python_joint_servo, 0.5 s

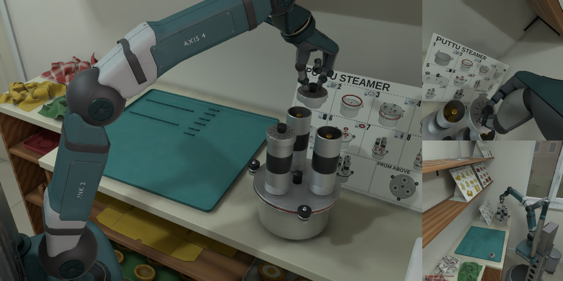R joints 4 12 62 69 0, 612 -23 358, 0 0 -100, 100 -7 0, 8, tips 16 30 124, 16 60 125, 6 45 63. Torso joints 474. Base. Camera 60 -690 781, 35 75 -56, 90 -43 -2
arm.servo_j([0.069, 0.211, 1.079, 1.202, 0.001])
arm.gripper.move(0.008)
arm.move_thumb(0.016, 0.030, 0.124)
arm.move_index(0.016, 0.060, 0.125)
arm.move_middle(0.006, 0.045, 0.063)
torso.move(0.474)
base.move(0.000, 0.000, 0.000)

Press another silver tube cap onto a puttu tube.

arm.servo_j([0.174, 0.216, 1.203, 1.071, -0.008])
arm.gripper.move(0.000)
arm.move_thumb(0.017, 0.042, 0.121)
arm.move_index(0.018, 0.049, 0.121)
